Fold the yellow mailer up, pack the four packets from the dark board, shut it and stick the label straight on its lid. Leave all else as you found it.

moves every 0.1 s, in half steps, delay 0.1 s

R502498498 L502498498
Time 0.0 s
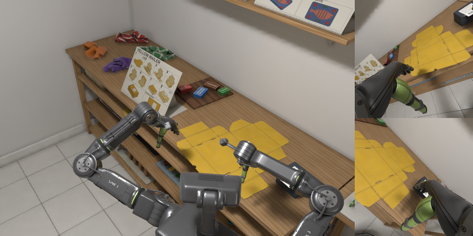C537 R572751487500600499567501574096t515488623i521606624m504606625r487607622l472604602e613710418 L489740528501600500433501426096t515512623i521394624m504394625r487393622l472396602e416727475

Rt507504501i500503499m500501500
Rt537527501i501509496m500509499r500504499
Rt558557487i503525486m500522495r499513495l497504497
Rt551582467i505531479m500539482r497528485l494509493
Rt512589453i505530475m500536479r495531480l490516486
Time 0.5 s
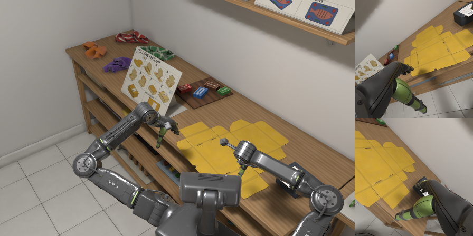C537 R572751487500600499567501574090t550511624i522614621m504616624r487611620l471605602e613710418 L489740528501600500433501426096t515512623i521394624m504394625r487393622l472396602e416727475

Rt487564462l491516485
Ri501504496m501507493r498509492l494508492
Rt487510496i501501498m501499501r500503497l497503497
Rt494498506i501492507m500469519r501489509l499499501
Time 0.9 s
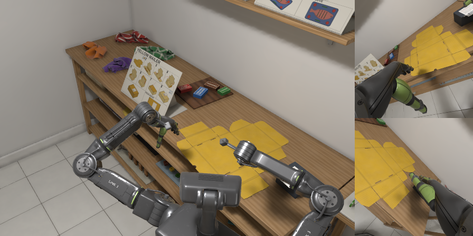C537 R572751487500600499567501574032t563599577i527641600m504651604r483642601l462619591e613710418 L489740528501600500433501426096t515512623i521394624m504394625r487393622l472396602e416727475

Rt491489513i502481515m500414513r503445521l502475513
Rt484483516i502477516m501394471r506403496l512433505
Rt478482512i502484510m501423442r506411454l516422472
Rt481488506i501492503r503449441l511447452
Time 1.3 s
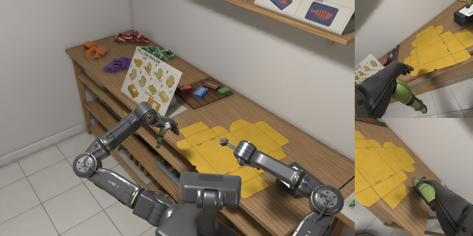C537 R572751487500600499567501574000t551592589i528621617m504568618r487587621l466590605e613710418 L489740528501600500433501426096t515512623i521394624m504394625r487393622l472396602e416727475

Rt490493502i501498500m500498477l506484460
Rt496497500i500499500m500501493r501500488l503500482
Rt500497501i500501499r500501494l501501494
R500500498t500498500r500501496
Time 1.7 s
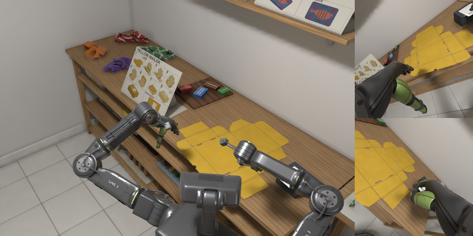C537 R572751487500600499567501574000t533579594i528608624m505540565r490537562l478537557e613710418 L489740528501600500433501426096t515512623i521394624m504394625r487393622l472396602e416727475

R498502498500500504500r500500498
R494506497499500512500r500500499
R487508493498500520500e510506495
R479512492499498528500e513504491
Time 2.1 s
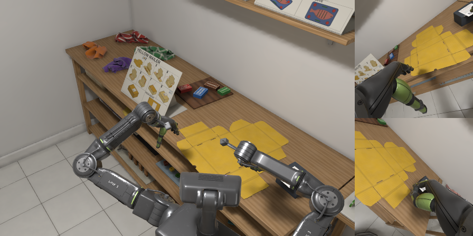C537 R571751487496600499567503574000t533578594i528607624m505540564r490537559l478538555e614711418 L489740528501600500433501426096t515512623i521394624m504394625r487393622l472396602e416727475

R473512489498500534500e519508488
R466512486497502543500e523516487
R460508482495502551500e526518483
R456500481494504559500e532522478
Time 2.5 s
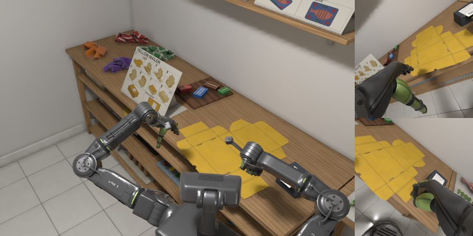C537 R564754485471596497564521574000t533578594i528607624m505540564r490537559l478538555e618712415 L489740528501600500433501426096t515512623i521394624m504394625r487393622l472396602e415727475

R451488479493508567500e534524476
R449474477492512573500e535528472
R453460477491516579500e537530468
R460442480487520588500e538532464
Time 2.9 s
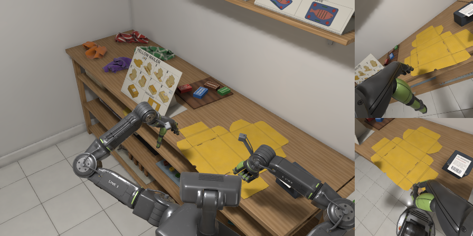C537 R552751481430571496550553568000t533578594i528607624m505540564r490537559l478538555e625717410 L489740528501600500433501426096t515512623i521394624m504394625r487393622l472396602e416727475

R472426485484526592500e540540461
R491412489480530597500e538540458
R514400497477532601500e537540452
R541394506471536606500e535542448
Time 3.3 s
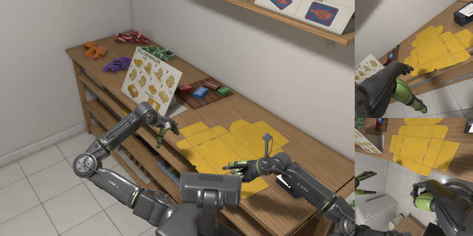C537 R544731478401503512509586551000t533578594i528607624m505540564r490537559l478538555e635727398 L489740528501600500433501426096t515512623i521394624m504394625r487393622l472396602e415727475

R572398514467540608500e532548446
R603408519466544610500e530546440
R631426524462546611500e525540437
R657454523458546611500e521544435
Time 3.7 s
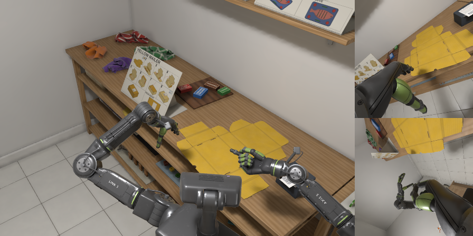C537 R558710482427446542459584537000t533578594i528607624m505540564r490537559l478538555e640734389 L489740528501600500433501426096t515512623i521394624m504394625r487393622l472396602e415727475

R675486519456548611500e517544434
R684518512454550612500
R682544508454548612500
R670556506460546613500
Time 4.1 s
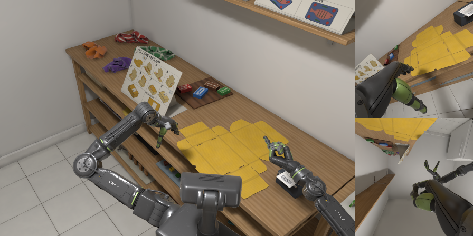C537 R597706489504437578418542538000t533578594i528607624m505540564r490537559l478538555e644741374 L489740528501600500433501426096t515512623i521394624m504394625r487393622l472396602e416727475

R653558503468544614500
R635560497478542611500e500530498
R619564487486542608500e500524498
R604568479491542604500e500520498
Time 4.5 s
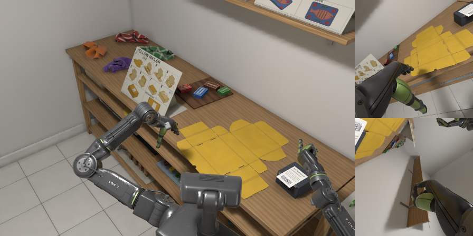C537 R633720489564489576423484562000t533578594i528607624m505540564r490537559l478538555e645748369 L489740528501600500433501426096t515512623i521394624m504394625r487393622l472396602e415727475

R592572472494544597500e500522498
R577572466498544591500e500522498
R562570463501544584500e498522502
R552566460502544576500e498520502
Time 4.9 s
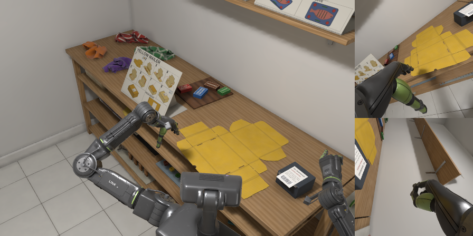C537 R653739483572546553473448581000t533578594i528607624m505540564r490537559l478538555e645752368 L489740528501600501433501426096t515512623i521394624m504394625r487393622l472396602e415727475

R542560459503544568500e498514502
R534558460505542562500e500510496
R526550463504538554500e500508498
R518544464503536546500e498514502
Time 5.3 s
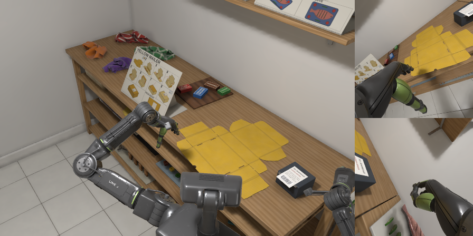C537 R663756472549581532535448578000t533578594i528607624m505540564r490537559l478538555e644756367 L489740528501600500433501426096t515512623i521394624m504394625r487393622l472396602e415727475

R515536468502532538500e498510502
R511532473501526532500
R508524477501522524500
R504518483500516518500
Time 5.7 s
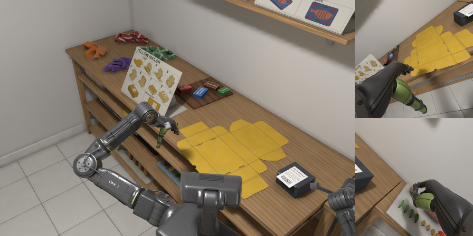C537 R665763466533591525561459568000t533578594i528607624m505540564r490537559l478538555e644758367 L489740528501600500433501426096t515512623i521394624m504394625r487393622l472396602e415727475

R503510490499510512500
R503504494499506506500
hold
R500498498
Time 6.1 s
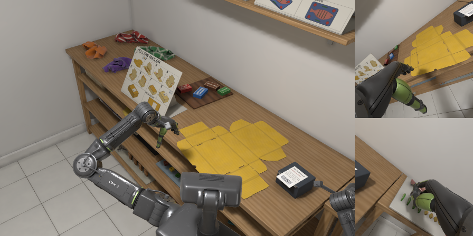C537 R665766464526594522571466561000t533578594i528607624m505540564r490537559l478538555e644759367 L489740528501600500433501426096t515512623i521394624m504394625r487393622l472396602e415727475

hold
hold
hold
hold
R502498498
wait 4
Li501500500m501500500r500516501l500505502
Li502500500r500543492l502529507
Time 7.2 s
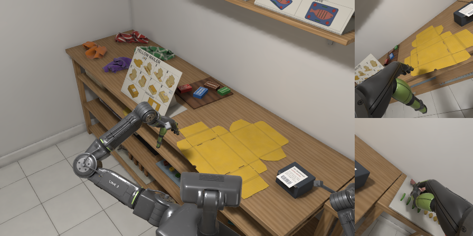C537 R665766464526594522571466562000t533578594i528607624m505540564r490537559l478538555e644759367 L489740528501600500433501426096t515512623i521394624m504394625r487393622l472396602e415727475

Lm502500500r502563465l506558492
Li502500500r503549448l507559464
Lr502524457l505535455
Lr501504479l502509465
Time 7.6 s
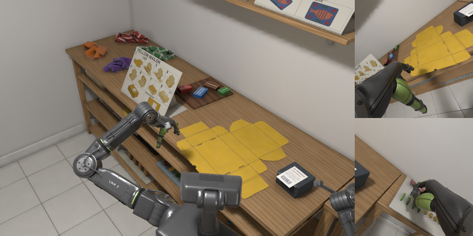C537 R665766464526594522571466562000t533578594i528607624m505540564r490537559l478538555e644759367 L489740528501600500433501426096t515512623i523395624m506394625r489456591l477453596e415727475

Ll500499486
Lr500500498
L502498502r500500498l500500498
L505500508500500498500r500500498
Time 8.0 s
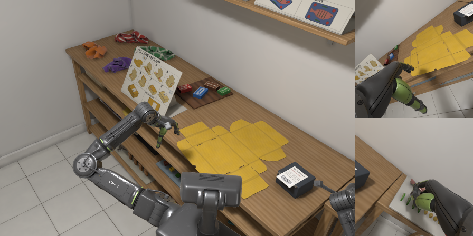C537 R665766464526594522571466562000t533578594i528607624m505540564r490537559l478538555e644759367 L489740528501600500433501426096t515512623i524395624m506394625r490460570l479461561e415727475

L508502515499500494500r500500498l500500499
L513504527501502490500e507524523
L520506536500502486500e509532531
L527510545500502484500r500499499e516536540
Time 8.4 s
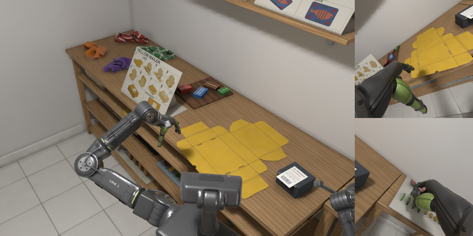C537 R665766463526594522571466562000t533578594i528607624m505540564r490537559l478538555e644759367 L491740531505600500433504426096t515512623i524395624m506394625r490461567l479461560e416729478

L534512555500502482500e521542546
L543516560500502480500e530544553
L553522565498502478500e536548556
L566526569498502480500
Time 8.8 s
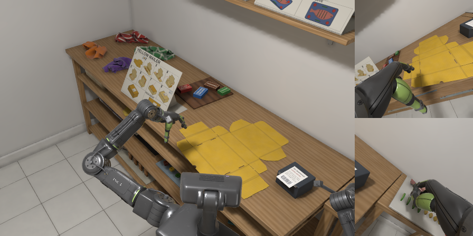C537 R665766464526594522571466562000t533578594i528607624m505540564r490537559l478538555e644759367 L499743543519598499432512427096t515512623i524395624m506394625r490460566l479461560e421738488

L578532570500502482500e557550562
L590536567500504482500e563544560
L603538561500504484500e571538557
L617536556502506486500e585534557
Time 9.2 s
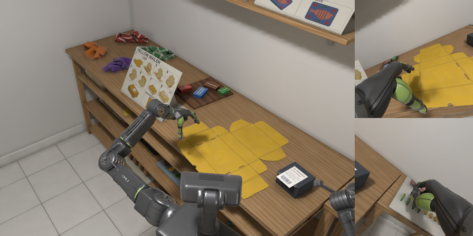C537 R665766464526594522571466562000t533578594i528607624m505540564r490537559l478538555e644758367 L518751560534594496433522429096t515512623i524395624m506394625r490460566l479461560e438751505

L628536546505506489500e596534554
L637534535505508493500e604526547
L641532523508508495500e605518539
L644528511512508497500e606512531
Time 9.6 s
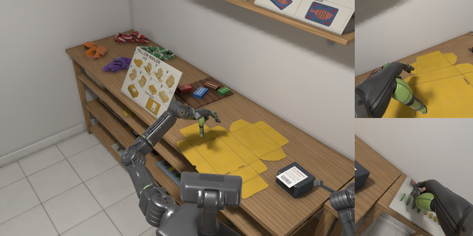C537 R665766464526594522571466562000t533578594i528607624m505540564r490537559l478538555e644759367 L543758569540592496431527433096t515512623i524395624m506394625r490460566l479461560e455756513

L645522498514510498500e607506523
L642516489514510500500e606500515
L635512481516510502500e606494509
L626506474519510504500e601492501
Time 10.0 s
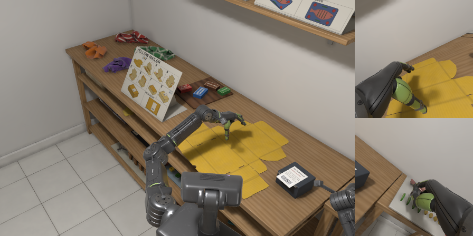C537 R666766464526594522571466562000t533578594i528607624m505540564r490537559l478538555e644759367 L574763570540591500426532441096t515512623i524395624m506394625r490460566l479461560e478757519

L615500469521510504500e590484496
L603498467518508502500e580486491
L587494468518508502500e569488488
L573494470516508502500e561488487
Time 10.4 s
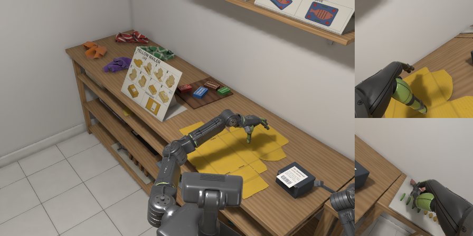C537 R666766464526594522571466562000t533578594i528607624m505540564r490537559l478538555e644759367 L602764564538592510421538452096t515512623i524395624m506394625r490460566l479461560e501754517

L557490474514506502500e549484489
L544492479510504501500
L529494485508502501500
L513498491
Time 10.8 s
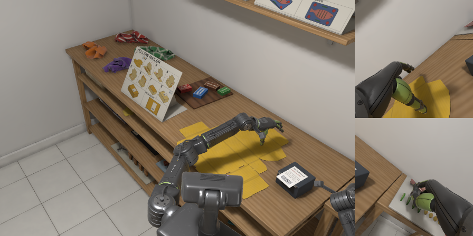C537 R666766463526594522571466562000t533578594i528607624m505540564r490537559l478538555e644759367 L615763559537592517418540459096t515512623i524395624m506394625r490460566l479461560e510751515

L504498496502502500500
hold
hold
hold
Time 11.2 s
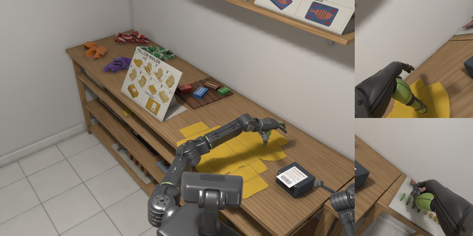C537 R666766463526594522571466562000t533578594i528607624m505540564r490537559l478538555e644759367 L616763559536591518417540461096t515512623i524395624m506394625r490460566l479461560e510751515

hold
L496496498
L494494499
hold
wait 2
